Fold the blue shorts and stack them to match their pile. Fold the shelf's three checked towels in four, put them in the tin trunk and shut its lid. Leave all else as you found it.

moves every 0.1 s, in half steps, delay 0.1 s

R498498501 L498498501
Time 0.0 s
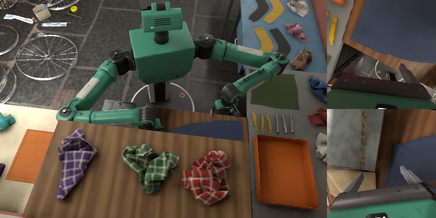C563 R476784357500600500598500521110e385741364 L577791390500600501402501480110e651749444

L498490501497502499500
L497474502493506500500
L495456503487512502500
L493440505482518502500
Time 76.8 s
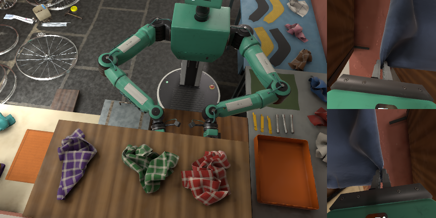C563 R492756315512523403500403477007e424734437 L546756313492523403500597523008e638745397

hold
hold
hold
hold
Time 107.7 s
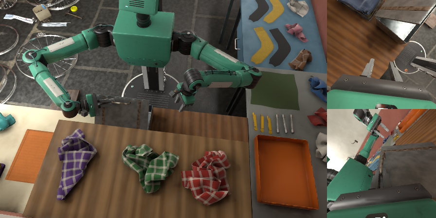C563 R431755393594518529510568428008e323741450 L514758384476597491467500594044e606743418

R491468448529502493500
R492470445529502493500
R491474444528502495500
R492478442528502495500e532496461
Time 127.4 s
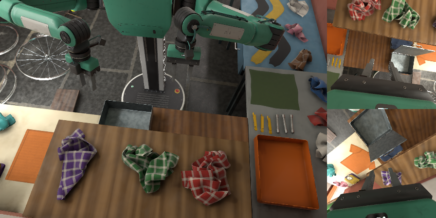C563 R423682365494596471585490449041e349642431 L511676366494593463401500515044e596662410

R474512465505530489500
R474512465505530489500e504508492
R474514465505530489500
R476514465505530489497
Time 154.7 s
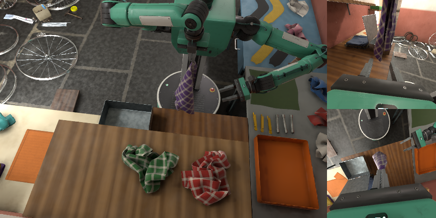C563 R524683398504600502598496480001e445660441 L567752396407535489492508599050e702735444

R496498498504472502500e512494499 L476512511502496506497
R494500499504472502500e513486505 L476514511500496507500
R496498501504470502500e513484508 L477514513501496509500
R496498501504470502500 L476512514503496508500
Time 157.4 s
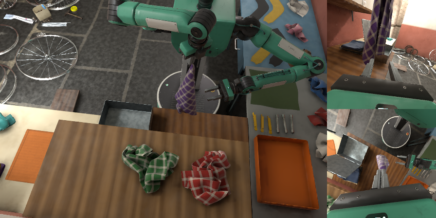C563 R522684395493599512588500548001e453656440 L552762403403518483482500598044e695747435

hold
L498498504
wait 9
L495502493501504497500e493526500
L494500492500510500500e488552508
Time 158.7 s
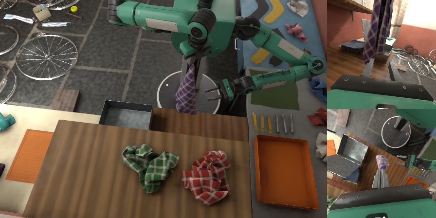C563 R522684395493599512588500548001e454656440 L551762403403518483483500598044e694747435

L494498492501520502500e481566508
L492496488499530503500e470572499
L490494485499534503500e458570485
L490494482499534503500e456556474
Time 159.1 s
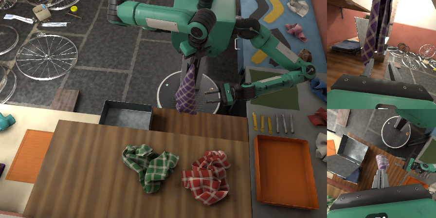C563 R522684395493599512588500548001e453656440 L550763400401517500500500600044e691760436

L492494481499534503500
L493494483501534502500
L493496483500534500500
L493496483500534500497
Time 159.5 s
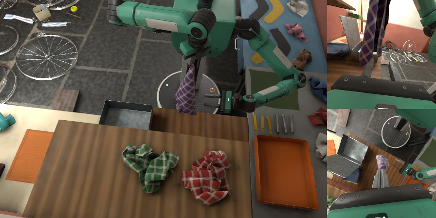C563 R522684395493599512588500548001e454656440 L549762396404516525525499597044e681770430

L493498483501532502500
L494498480499532503500
L495498482498534501500
L495496482500534500500e441494448
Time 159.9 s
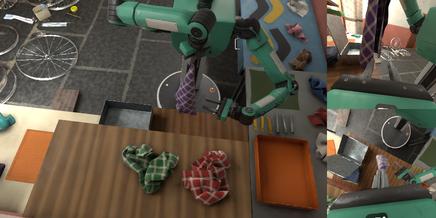C563 R522684395493599512588500548001e454656440 L548762391413514548548500588041e670774420

L488498493500526500500
L477500509500516500500
L467504523500508500500
L463504528
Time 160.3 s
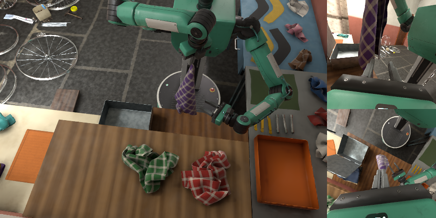C563 R522684395493599512588500548001e453656440 L545762390423514562562500578041e659773413

L461506531
L461506531
L463504530
L468504527e487504495
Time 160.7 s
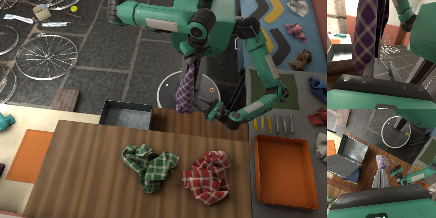C563 R522684395493599512588500548001e453656440 L537763396423514562563500578041e655776412

L474504522
L481502515
L490500510
hold
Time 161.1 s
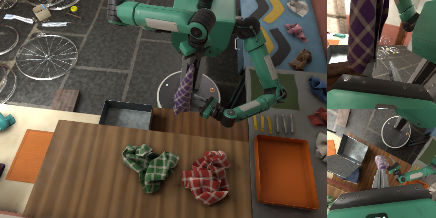C563 R522684395493599512588500548001e453656440 L532764400423514562563500578041e653777411

hold
hold
hold
hold
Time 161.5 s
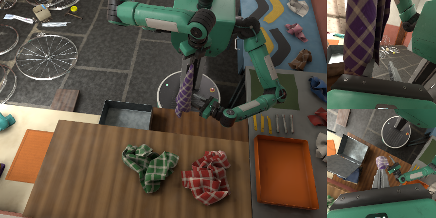C563 R522684395493599512588500548001e453656440 L532764400423514562563500578041e652777411

L501498502
hold
L501500502
hold
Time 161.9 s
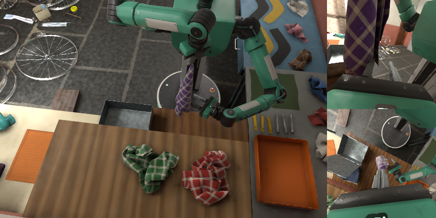C563 R522684395493599512588500548001e453656440 L532764400423514562563500578041e653777411

hold
hold
hold
hold
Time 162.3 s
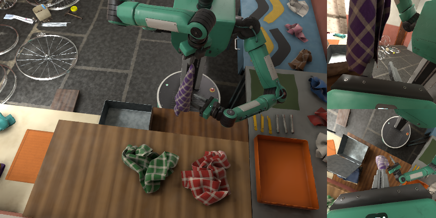C563 R522684395493599512588500548001e453656440 L532764400423514562563500578041e653777411

hold
hold
hold
hold
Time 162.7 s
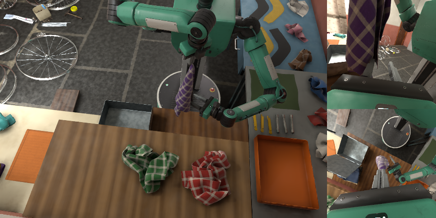C563 R522684395493599512588500548001e453656440 L532764400423514562563500578041e653777411

L497498499500500500481
L495498496500500500460
L493498493
L493498493
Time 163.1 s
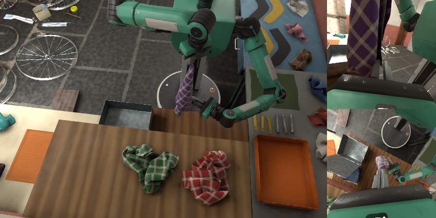C563 R522684395493599512588500548001e453656440 L531764399423514562563500578002e652777411

L495498496
L497498499
hold
hold
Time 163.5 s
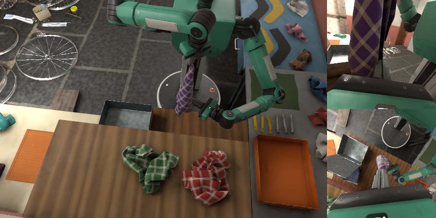C563 R522684395493599512588500548001e453656440 L531764398423514562563500578002e651777410

hold
hold
hold
hold
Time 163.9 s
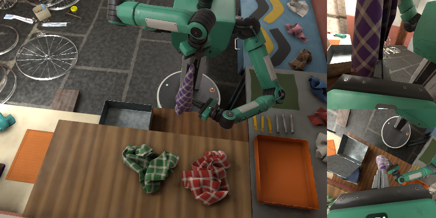C563 R522684395493599512588500548001e453656440 L531764398423514562563500578002e651777410

hold
hold
hold
hold
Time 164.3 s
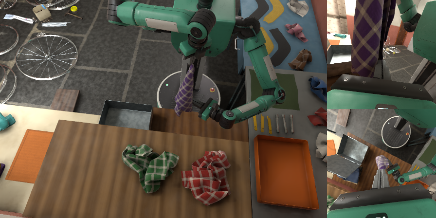C563 R522684395493599512588500548001e453656440 L531764398423514562563500578002e651777410

hold
hold
R499504506499500496500 L509498503496496498500
R498510511498500494500 L521496505491490494500
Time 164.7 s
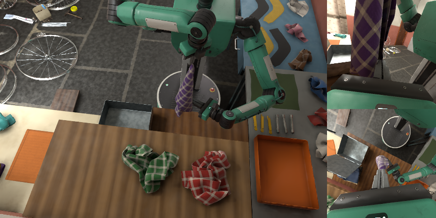C563 R522684395493599512588500548001e453656440 L531764398423514562563500578002e651777410

R496518515496500491500 L535494505489484491500
R498522518497502488500 L545492506487480487500
R496524519497504488500 L549492505484478487500
R496524519497502488500 L551492504484478487500e572456528
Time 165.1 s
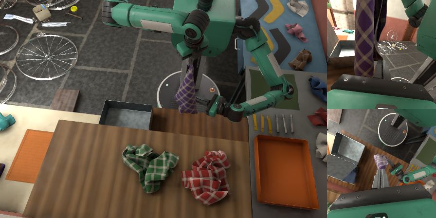C563 R521688398501599510588495547001e447658441 L539763399417525550552503585002e661773414

R497524517495502486500 L551494504485478489500e569454530
R497526517495502486500 L551494504485478489500
R495524518497502488500 L551492504485480489500
R496524519497502488500e465516512 L551492504484480487500
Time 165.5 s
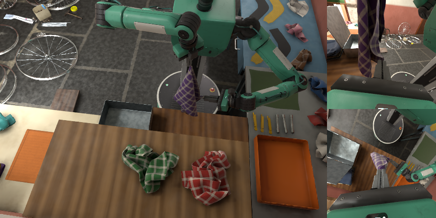C563 R521694401510599506588488546001e439662443 L550762399413538532538510592002e677764421

R496528519497504488500e465516512 L549492505487480485500
R495532521499504488500e467520508 L551490507490484482500
R493538522502504492500 L547488509497490478500
R491544523504504495500 L547486512504492473500
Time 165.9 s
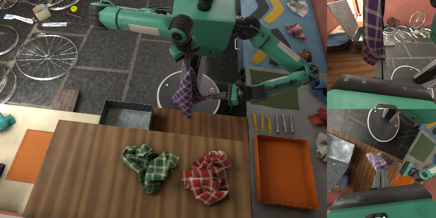C563 R521701405519598505588481544001e432666445 L561760400415550517528514595002e689753429

R491548523504502495500 L547484512509494470500
R491548523504504495500 L548482513509496470500
R491548523505504497500e479520505 L548482513507496471500
R494546523503504498500 L546482515507496471500
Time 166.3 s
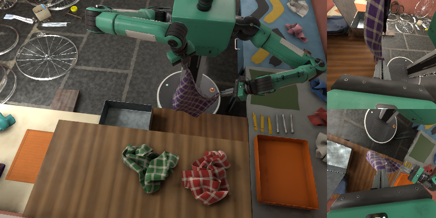C563 R519711409522597507589477541001e426671446 L572757402427566517525503597002e693744431

R494546523502504496500 L549482515509496470500
R491548523504504495500 L548482513509496470500
R491548523504504495500 L545482513507496471500
R492548520504502495500e482524502 L542482512507496471500
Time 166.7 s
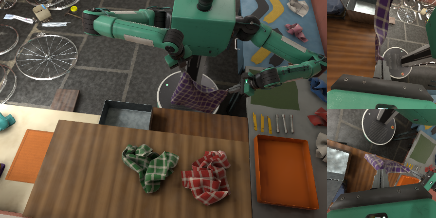C563 R518722414525597509589474537001e421676447 L582754404442580518522493597002e694738431

R494550516503502498500e487518502 L536480510502498472500
R496552512502504499500 L526478506501500473500
R497552509 L522478504499500474500
R495550506499502498500 L521478505498500475500
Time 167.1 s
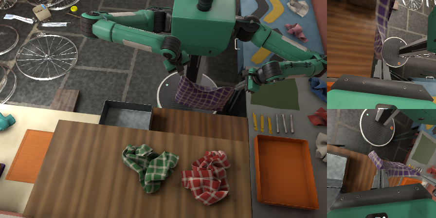C563 R517733417526596510589472535001e418680448 L590750405459589519518487598002e693734428

R497546507499502498500 L519480506498500475500
R497540507502502499500e495514496 L518482505499500477500
R497530507502502499500 L512486504499500484500
R498520504 L509490503499500491500
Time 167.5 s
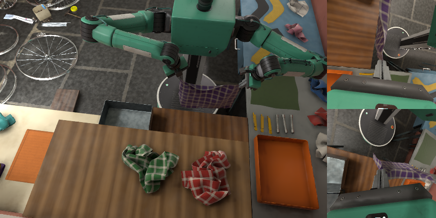C563 R517743418527596510590471533001e416684447 L594746406475595517516486598002e689731422

L505494504499500496500
R499502503
hold
hold
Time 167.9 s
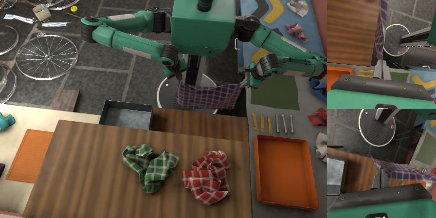C563 R517745418528596510590471533001e416685447 L595745406478596517515486598002e688729421

hold
hold
hold
hold
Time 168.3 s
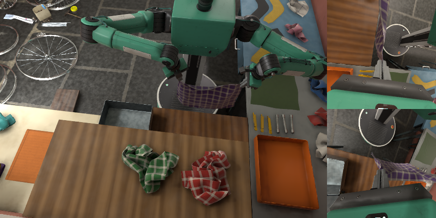C563 R517745418528596510590471533001e416685447 L595745406478596517516486598002e688729421

hold
hold
hold
hold
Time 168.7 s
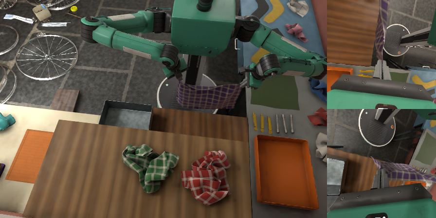C563 R517745418527596510590471533001e416685447 L595745406478596517516486598002e688730421

hold
hold
hold
hold
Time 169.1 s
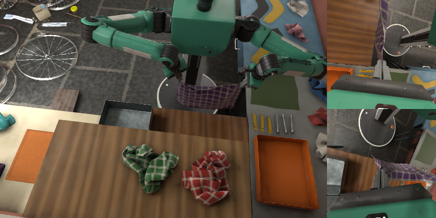C563 R517745418527596510590471533001e416685447 L595745406478596517516486598002e688730421

hold
hold
hold
hold
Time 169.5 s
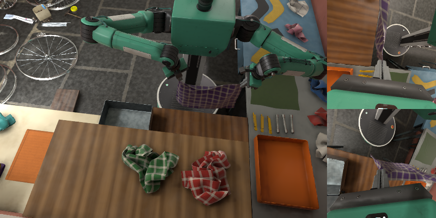C563 R517745418527596510590471533001e416685447 L595745406478596517516486598002e688730421

hold
hold
hold
hold
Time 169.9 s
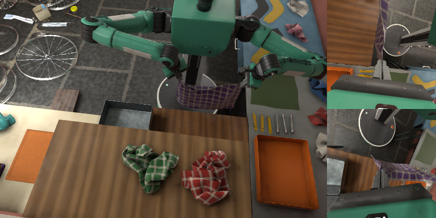C563 R517745418527596510590471533001e416685447 L595745406478596517516486598002e688730421

hold
hold
hold
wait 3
R499506506 L501508504502498499500e502496503
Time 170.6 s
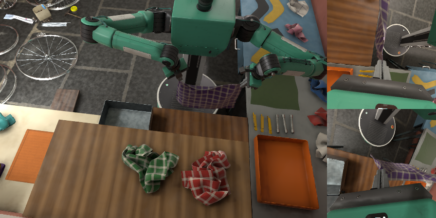C563 R517745418527596510590471533001e416685447 L595745406478596517516486598002e688730421

R498514508501500497500 L504522509
R496522512 L508536512502500499500
R496528515501498494500 L510546515503500501500
R495532518501496494500 L510548515504500499500
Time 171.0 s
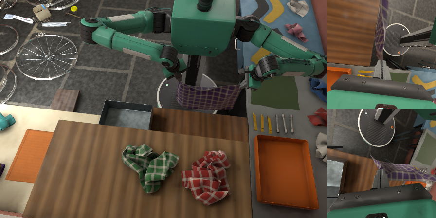C563 R516748419529595510589470533001e415687447 L596750407479596518515485598002e690730424

R495534518502496496500 L512550514
R496540512501498497500 L507552510502500499500
R499546506501498497500e495520493 L503554505
R498550501499498498500e500518490 L500552500
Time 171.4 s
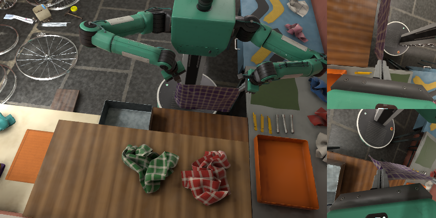C563 R516756422531594512588467535001e412693447 L598761409479596520515483597002e693734429

R497554499499498498500e499524488 L500552500
R498554501499498498500 L500552500
R499554498499498498500 L499552498
R498548494497498499500 L498548494
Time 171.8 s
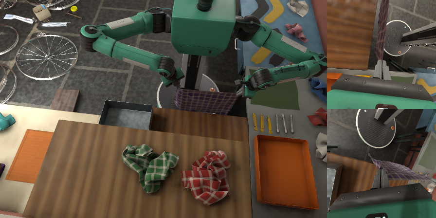C563 R515767422532594512587466536001e412697445 L598773409479596520515483597002e695737431

R497540485496498498500 L498540487
R494524470494500499500 L496524469496500501500
R491508455493500500500e507500493 L493508454493500500500
R490500446494500502500 L490500446493500500500
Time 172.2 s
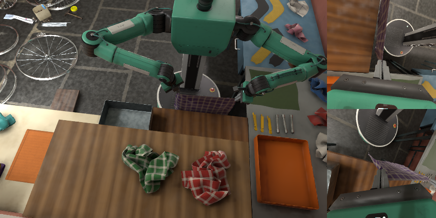C563 R515776418533594510586466538001e412703442 L598781405479596519515484597002e694740431

R492498445494500502500 L492498445493498500500
R491500448493500500500 L490498446492498503500
R490500446491500501500 L490500446491500501500
R490500446491500501500 L490500446491500501500
